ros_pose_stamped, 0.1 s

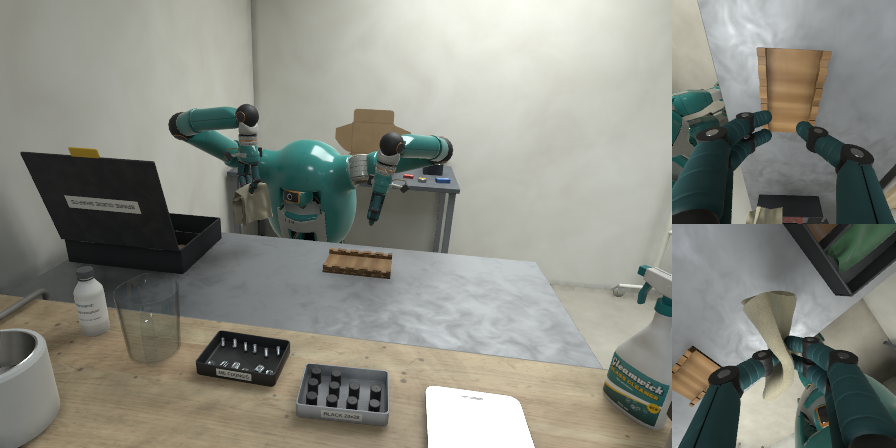R 430 -97 213, 0 0 -100, -63 -77 0, 0, tips 0 -8 144, 12 8 145, -12 9 145. L 464 314 163, 0 -18 -98, 100 1 0, 26, tips 0 22 145, 12 -21 147, -12 -21 146. Base. Camera 1731 409 621, -92 -15 -36, -18 98 3
right_pose: {position: {x: 0.4302, y: -0.0966, z: 0.2125}, orientation: {x: -0.942, y: 0.336, z: 0.002, w: 0.001}}
right_gripper: {position: 0.0000}
right_thumb: {thumb_x: 0.0000, thumb_y: -0.0080, thumb_z: 0.1436}
right_index: {index_x: 0.0115, index_y: 0.0081, index_z: 0.1448}
right_middle: {middle_x: -0.0115, middle_y: 0.0088, middle_z: 0.1454}
left_pose: {position: {x: 0.4642, y: 0.3145, z: 0.1631}, orientation: {x: 0.700, y: 0.709, z: -0.061, w: 0.063}}
left_gripper: {position: 0.0264}
left_thumb: {thumb_x: 0.0000, thumb_y: 0.0222, thumb_z: 0.1454}
left_index: {index_x: 0.0115, index_y: -0.0213, index_z: 0.1468}
left_middle: {middle_x: -0.0115, middle_y: -0.0212, middle_z: 0.1464}
base: {forward: 0.0000, left: 0.0000, turn_left: 0.000}

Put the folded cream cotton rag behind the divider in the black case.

right_pose: {position: {x: 0.4305, y: -0.1329, z: 0.2155}, orientation: {x: -0.926, y: 0.376, z: 0.002, w: 0.001}}
right_thumb: {thumb_x: 0.0000, thumb_y: -0.0019, thumb_z: 0.1410}
right_index: {index_x: 0.0115, index_y: 0.0044, index_z: 0.1435}
right_middle: {middle_x: -0.0115, middle_y: 0.0027, middle_z: 0.1431}
left_pose: {position: {x: 0.4641, y: 0.3145, z: 0.1630}, orientation: {x: 0.700, y: 0.709, z: -0.061, w: 0.063}}
left_gripper: {position: 0.0267}
left_thumb: {thumb_x: 0.0000, thumb_y: 0.0225, thumb_z: 0.1449}
left_index: {index_x: 0.0115, index_y: -0.0212, index_z: 0.1467}
left_middle: {middle_x: -0.0115, middle_y: -0.0213, middle_z: 0.1464}
base: {forward: 0.0000, left: 0.0002, turn_left: 0.000}
